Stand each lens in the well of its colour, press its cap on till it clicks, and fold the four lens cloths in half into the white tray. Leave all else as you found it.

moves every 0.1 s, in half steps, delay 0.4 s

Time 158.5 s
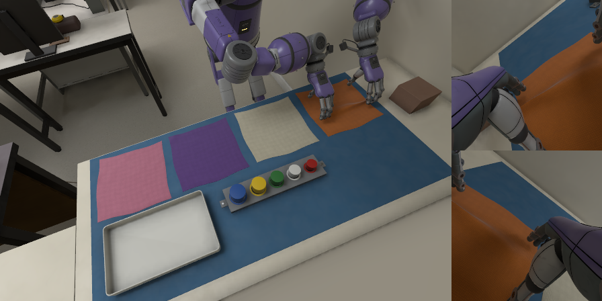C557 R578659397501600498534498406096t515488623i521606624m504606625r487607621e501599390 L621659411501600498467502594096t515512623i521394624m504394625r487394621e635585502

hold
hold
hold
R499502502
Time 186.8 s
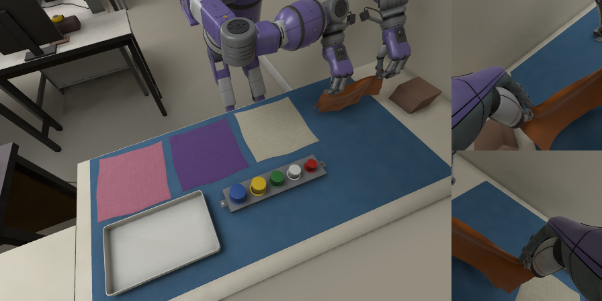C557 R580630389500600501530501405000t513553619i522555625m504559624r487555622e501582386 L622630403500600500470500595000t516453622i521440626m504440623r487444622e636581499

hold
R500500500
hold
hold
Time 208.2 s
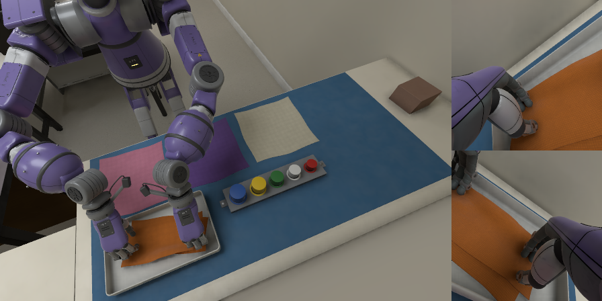C557 R415663278500600500531500405023t514528624i521566625m504566625r487567622e342597337 L460663281500600500469500595024t515473625i521434625m504434625r487433622e476604376

Lt500500499
R499504497 L500502500500498500500i500501500
R497504496500496500500 L497502501500496500500m499499500
R496504494500494500500t500500501m499500500 L496502503500494500500
R496504491500492500500m499501500 L495504504500494500500t500500501
R495502488500492500500 L495502506500492500500t500498500i500502500m500501500r500504500
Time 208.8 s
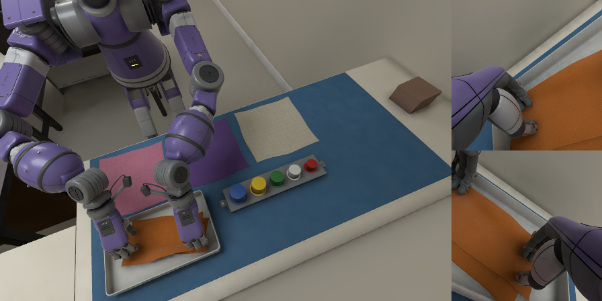C557 R415663278500600500530500405024t515527624i521566625m505566626r487567622e342597337 L460663281500600500470500595024t515472625i521433625m504434625r487433622e476604376

R495504488500490500500m500502500 L493502505500490500500t501492499i500505499m501503500r500506500
R495504488500490500500t499501500 L494504504500490500500t501488497i499507498m501505499r500506500
R494502490500490500500 L494504504500490500500t501493498i499505499r500504500
R496502491500492500500t499501499 L495502504500492500500t500499500i500501500m500502500r500503500
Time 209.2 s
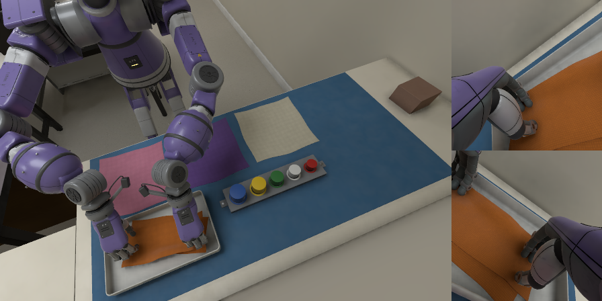C557 R415663277501600500533500406025t516526625i521566625m504565625r487567622e342597337 L459663282500600500466500594024t515472624i521434625m503433625r487433622e476605376

R496502491499494502500 L496500503502494501500t500504502
L497502501r500502500
R499502497500498500500 L497502501500498500500t500503501i500499501
Rm500500501 Lr500502500
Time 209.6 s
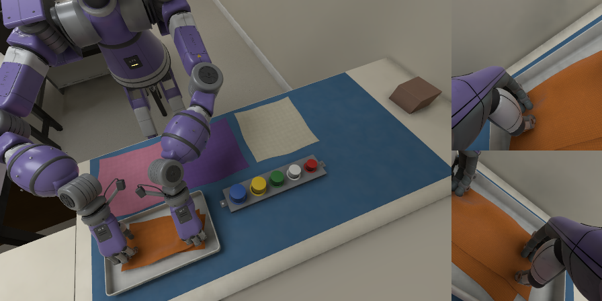C557 R414663275501600500540500408025t516527625i521566625m504567625r487567622e342596337 L458663283500600500460501592009t516463622i521440624m504438624r487439622e475605376

Lm500501501
hold
Lr500501500
R500496500 L503498499
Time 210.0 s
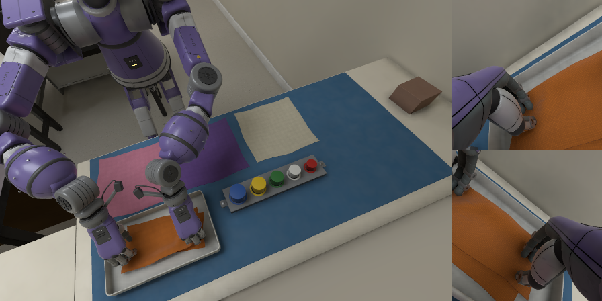C557 R413663274500600500542500409024t515527624i521566625m504567625r487567622e342596337 L457663283500600500457500590012t516466624i521440624m504438624r487442622e474606376

R500484500 L502486501
R501466498m500500499 L500468500
R501448498m500500499 L500448500t499505501i500495500m500494500r500490500
R500440500 L500440500
R500440500 L500438500r500493499
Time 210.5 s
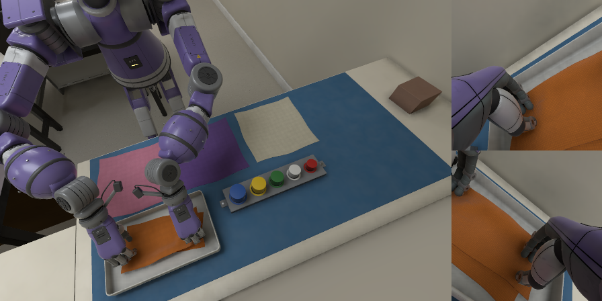C557 R413663274500600500542500409024t515527624i521566625m504566626r487567622e342596337 L457663283500600500457500590013t516467624i521439625m504439625r487444622e475606376

R500448500 L500448500t500502500i500498500r500496500
R500460500 L501460498r500498500
R500474500 L498476499
L498488499
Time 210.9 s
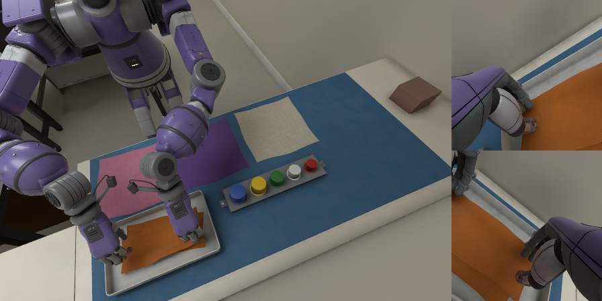C557 R413653274500600500542500409024t515527624i521566625m504566625r487567622e340591336 L457654284500600500457500590020t515471624i521436625m504435625r487437622e477602376

hold
hold
hold
R504500506t500494500i500506500m500506500r500506500 L503500508t500505500i500495500m500495500r500495500
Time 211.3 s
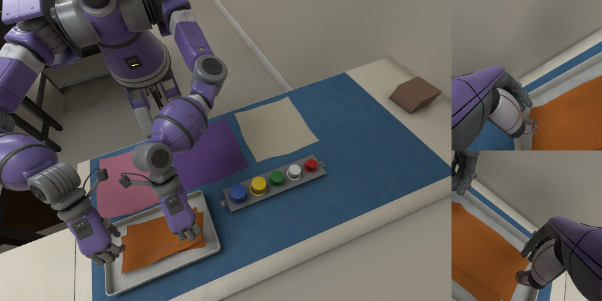C557 R413645274500600500542500409024t515527624i521566625m504566625r487567622e339587336 L457645283500600500457500590024t515472624i521434625m504433625r487433622e478599375

R506500514t500489500i500511500m500511500r500511500 L507500517t500511500i500490500m500490500r500490500
R511502526t500489500i500511500r500510500 L512502529t500511500i500490500m500490500r500490500e533502519
R516502535500502500500m500506500 L515502537500502500500i500493500
R519502546 L518502548
R522502554500502500500 L523502557502502501500r500499500
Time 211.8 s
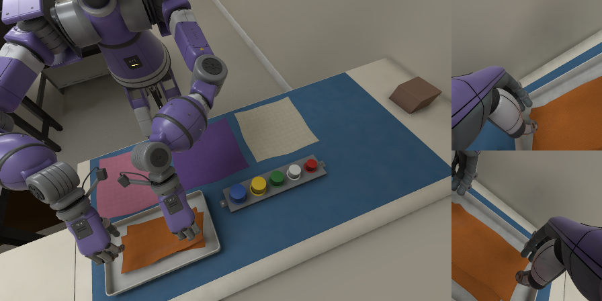C557 R413644275500600500542500409026t515526624i521567625m504568625r487568622e339587336 L457645284500600500457500590026t515473624i521433625m504432625r487432622e479599375

R528502564500502500500 L526502567502502501500
R533502571500502500500 L529502575502504501500
R534502574502502501500 L531504581
R533502575502504501500 L531502581500502500500
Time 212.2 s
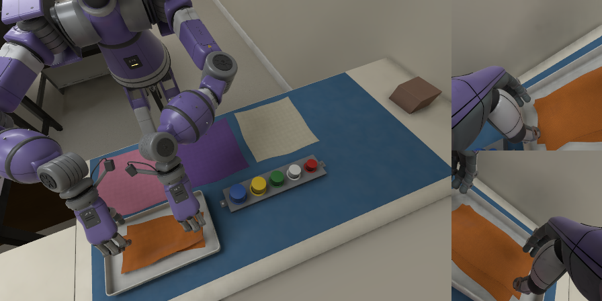C557 R417645281500600500542500409047t515516624i521578625m504578625r487578622e338588336 L460645291501600499458501591046t515484624i521422625m504422625r487422622e487600380

R532502575 L531502581500504500500e555498564
R533504575500502500500 L531502581e551492567
R534502574500502500500 L532502579502504501500
R534502574502504501500 L530502578
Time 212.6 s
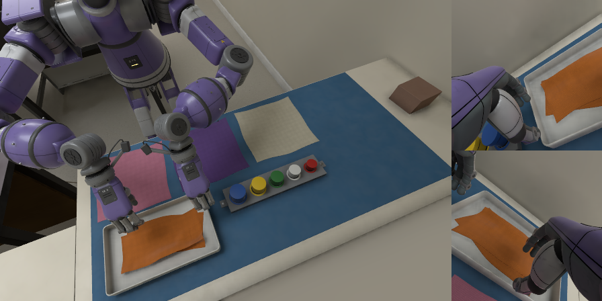C557 R422645293500600500540500409048t515516624i521578625m504578625r487578622e339589336 L465645304500600499460501591047t515484624i521422625m504422625r487422622e499603392

R532504575 L529504580502502501500
R533504575500502500500 L531502581503502499500
R533502575500502500500 L532502579503504499500
R533502575 L532502579502504501500
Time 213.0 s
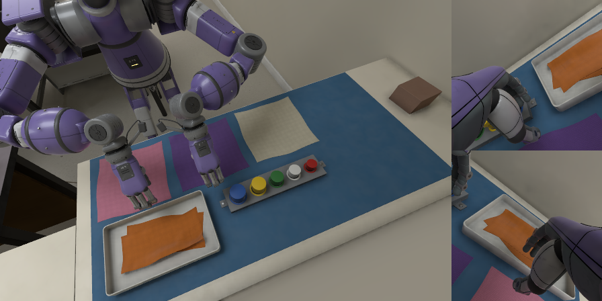C557 R430645311500600500538499408048t515516624i521578625m504578625r487578622e344591335 L473645323500600499462501592047t515484624i521422625m504422625r487422622e510602406

R533502575502504501500 L531504581
R532508573 L530506578500502500500
R529524566500502500500 L528520573500504500500
R524540555500502500500 L525536562
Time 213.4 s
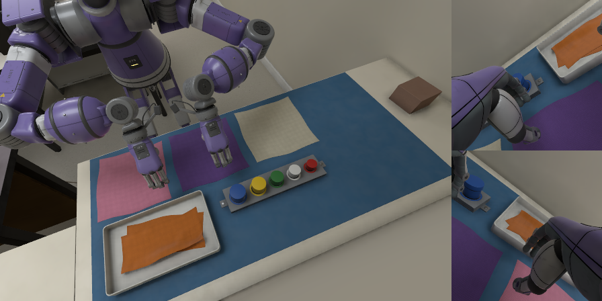C557 R437646326500600500536500407048t515516624i521578625m504578625r487578622e353593335 L479646339501600499464501593047t515484624i521422625m504422625r487422622e518600421

R517550538 L517550542502502501500
R507552517500502500500 L508554520502502501500
R503548504500502500500 L504550506e499508502
R500542500 L501542503500502500500
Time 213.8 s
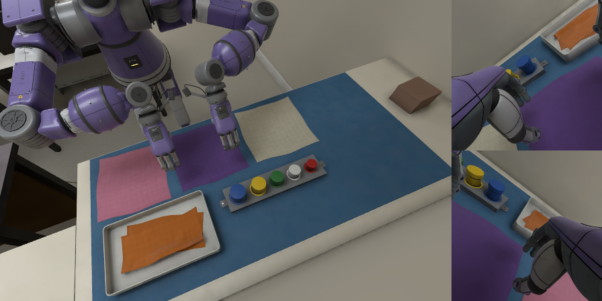C557 R444648341500600500534500406048t515516624i521578625m504578625r487578622e364597336 L486648355501600499466501594047t515484624i521422625m504422625r487422622e523594439

R500528500500502500500 L500530500
R500520500 L500520500
L500510500
hold
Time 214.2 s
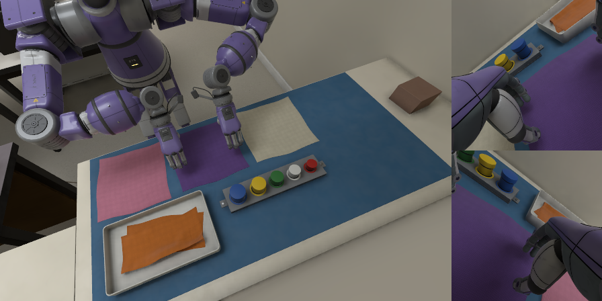C557 R446658346500600501533500405048t515515624i521578625m504578625r487578622e368603339 L488658361500600500467500594047t515484624i521422625m504422625r487422622e523594445

hold
hold
R500502500 L500502500
R500504500 L500504500
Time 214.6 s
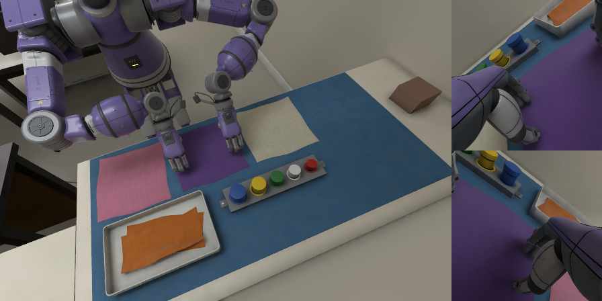C557 R446663346500600500532501405048t515515624i521578625m504578625r487578622e369605340 L488663361500600500468500595047t515484624i521422625m504422625r487422622e523596445

R500506500 L500506500
R500508500 L500508500
R500508500 L500508500
R500508500 L500506500
R500508500 L500508500
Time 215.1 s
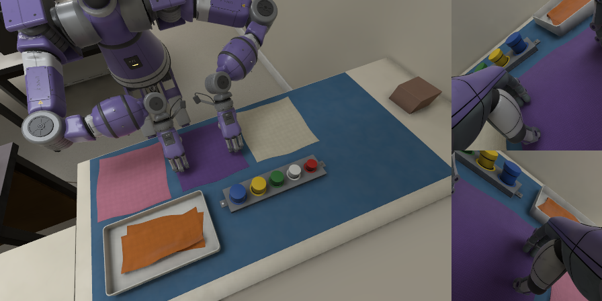C557 R446663346500600500532500405048t515515624i521578625m504578625r487578622e369605340 L488663361500600500468500595047t515484624i521422625m504422625r487422622e522596445

R499508502
Ri499500500 L500506500
Lm500499500
Rm500500501 Lt501499500
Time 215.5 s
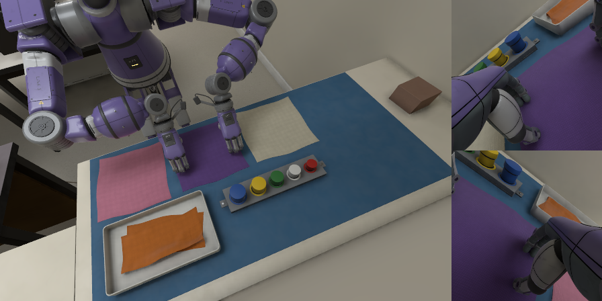C557 R446664346500600500532500405047t515515624i521578625m504578625r487578622e369606340 L488664361500600500468501595047t515484624i521422625m504422625r487422622e522596445

Rt501500501
Lm500499501
hold
Rt501500500
Rt500505500i500495500m500495500r500495500 Lt501495500i500505500m500504500r500505500
R498508499502500501500 Lm500505500
Rr500495500 Lr500505500
Rt500506500i501495500m500499500r500494500 Lt501494500i500504500m500502500r500505500
R499506502r500494500 Li500504500m501500500r500505500
